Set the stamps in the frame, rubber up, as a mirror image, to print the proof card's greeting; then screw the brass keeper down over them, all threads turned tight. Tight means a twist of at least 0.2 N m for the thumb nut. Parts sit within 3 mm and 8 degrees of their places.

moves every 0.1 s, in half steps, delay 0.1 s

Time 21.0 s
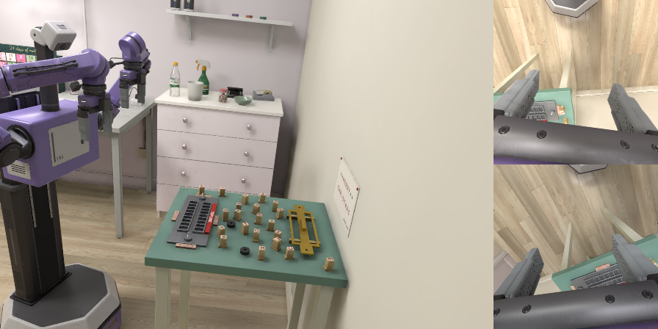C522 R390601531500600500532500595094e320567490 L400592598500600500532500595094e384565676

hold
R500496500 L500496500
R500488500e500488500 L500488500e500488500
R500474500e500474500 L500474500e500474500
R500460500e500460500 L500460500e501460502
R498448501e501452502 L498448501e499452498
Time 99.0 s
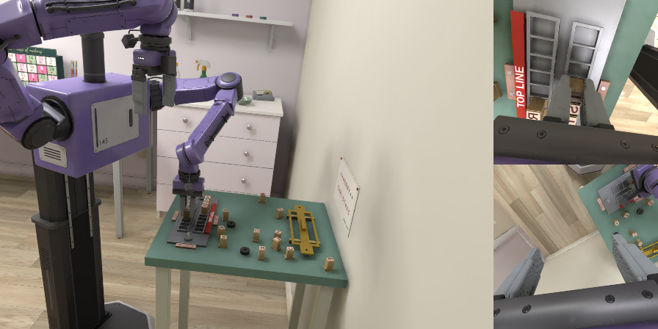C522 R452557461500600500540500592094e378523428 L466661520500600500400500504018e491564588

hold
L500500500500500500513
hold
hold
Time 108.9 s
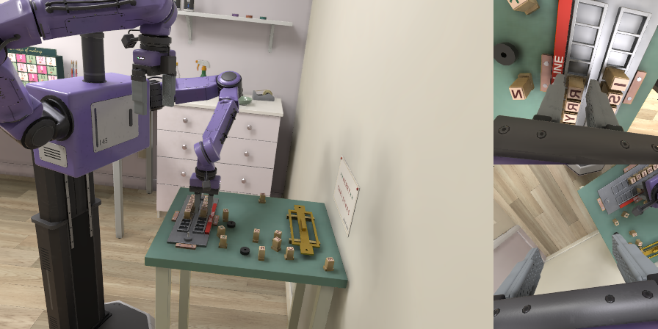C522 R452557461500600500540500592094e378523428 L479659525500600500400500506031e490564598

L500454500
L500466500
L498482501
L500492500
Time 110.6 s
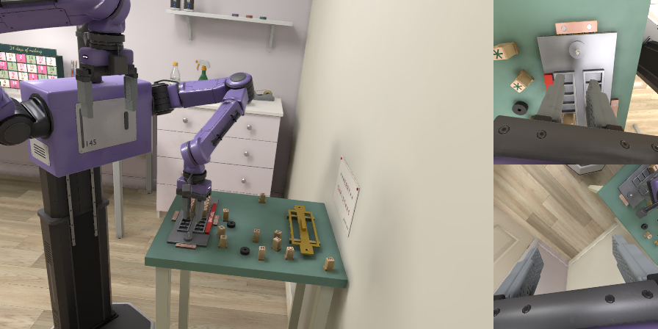C522 R427557443500600500564500577094e347523432 L471652497500600500406500534031e502561566

B500500460
L503500503 B500500476
R503500503
hold
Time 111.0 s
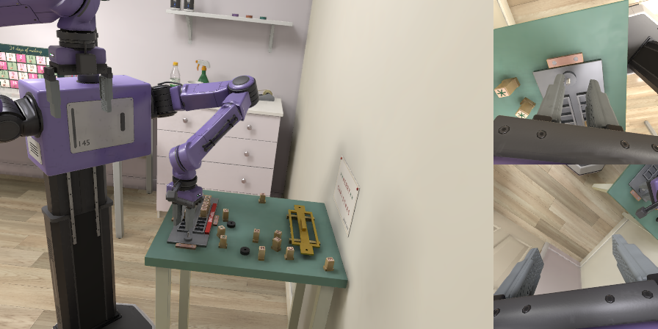C522 R419557440500600500571500571094e338523435 L467652489500600501409500541031e504561555

hold
L501500502
hold
hold
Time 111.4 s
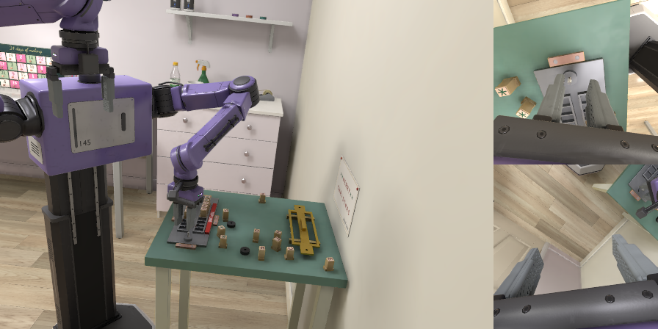C522 R420557440500600500570500571094e338523435 L468652490500600500409500541031e504561556

hold
hold
L517500499497484499500
L538500496495464498500
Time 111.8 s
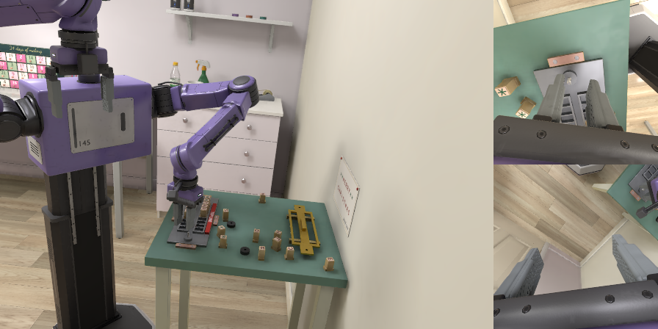C522 R420557440500600500570500571094e338523435 L468652490500600500408500539031e504561556

L569500492490430498500
L596500489486402498500
L615500487482384499500
L624500487481378502500
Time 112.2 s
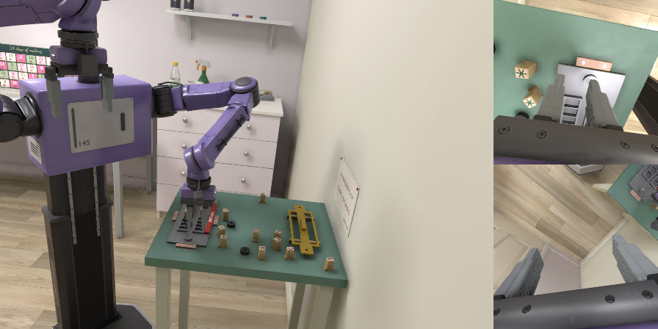C522 R420557440500600500570500571094e338523435 L483652488503600493401502488031e506564565

L626498486478376506500
L626498486477374506500
L624498487474376510500
L624500487474376514500
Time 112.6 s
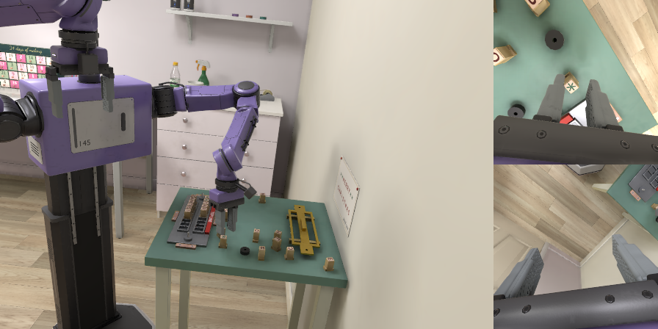C522 R420557440500600500570500571094e338523435 L505652486507598483436492423031e507568573

L626500486473376517500
L626500486472378520500
L623498485469378523500
L623498485468380526500
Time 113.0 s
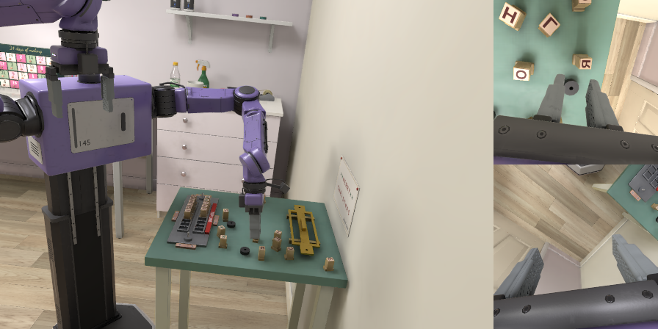C522 R420557440500600500570500571094e338523435 L527652483512596474507473404031e507573577

L623498485465380529500
L623498485464382532500
L623498485463384535500
L625496484462384537500
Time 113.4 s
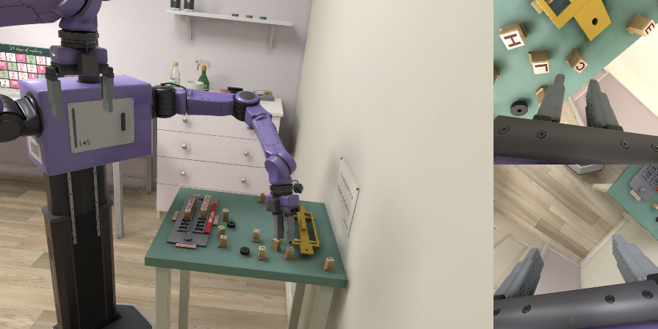C522 R420557440500600500570500571094e338523435 L549652481516592464572464441031e507578575

L623496485461388540500
L617498486461394540500
L593502488468414535500
L568504491475438527500
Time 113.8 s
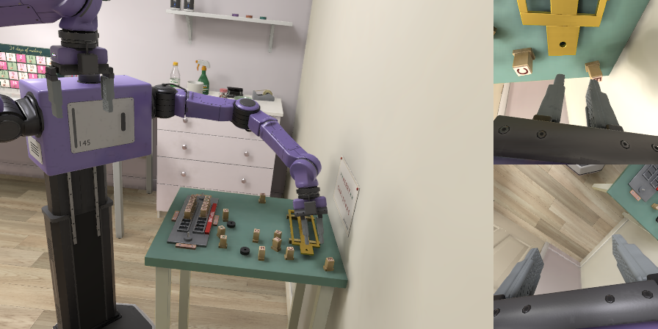C522 R420557440500600500570500571094e338523435 L569651479521587456598479505031e507583567

L536504492484464514500
L515502495
L503498497498496501500
hold
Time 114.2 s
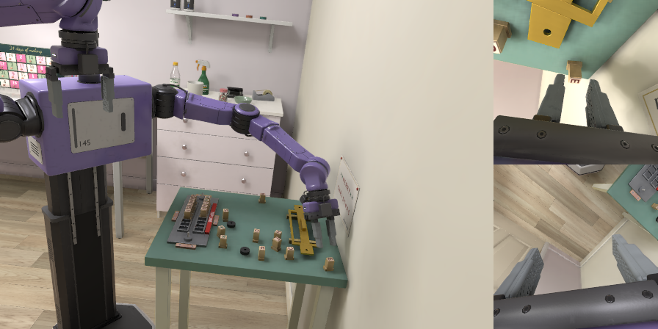C522 R420557440500600500570500571094e338523435 L574652478522586454597486521031e507585564

hold
hold
L504524485500502500500
L509546472
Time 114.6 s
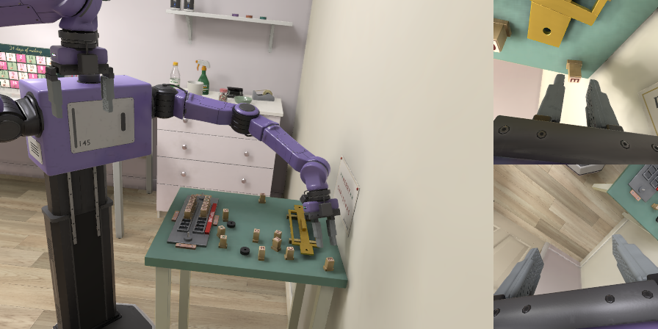C522 R420557440500600500570500571094e338523435 L574653478522586454597486521031e507586563

L513558466
L514550469499502498500
L509532481
hold
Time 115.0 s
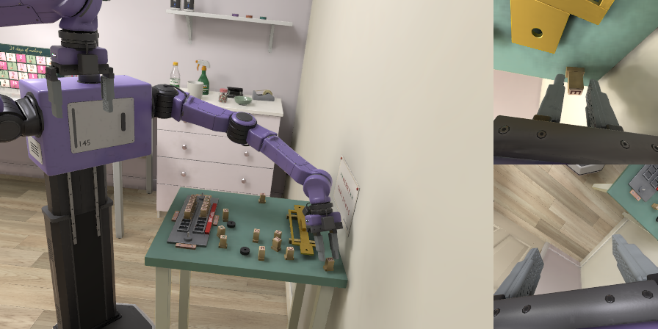C522 R420557440500600500570500571094e338523435 L576662472521586453597486520031e504592552

hold
hold
hold
L500502500502500499469
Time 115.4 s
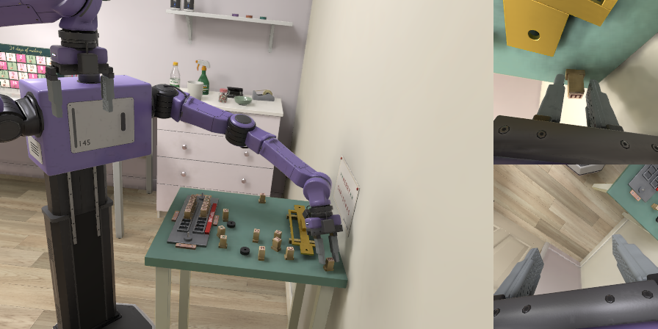C522 R420557440500600500570500571094e338523435 L576662472522586453597486520031e504592552

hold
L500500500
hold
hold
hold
